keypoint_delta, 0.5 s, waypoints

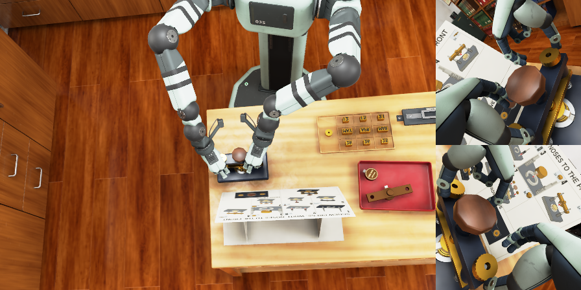R -160 1495 434, 5 99 10, 46 6 -89, 48, tips 11 6 105, 20 67 105, 6 68 105, -8 34 55. L -55 1495 450, -6 99 8, 39 -5 92, 46, tips 16 -9 105, 20 -68 106, 5 -68 105, -9 -34 55. Base. Camera 1637, -11 94 32, 99 11 0

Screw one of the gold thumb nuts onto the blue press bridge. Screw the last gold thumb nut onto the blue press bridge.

R510501509507501486492499515t506505500i500500500m500500499r500500499 L513501498493500484506499514t492494499i500500500m500500500r500500500 B500500500
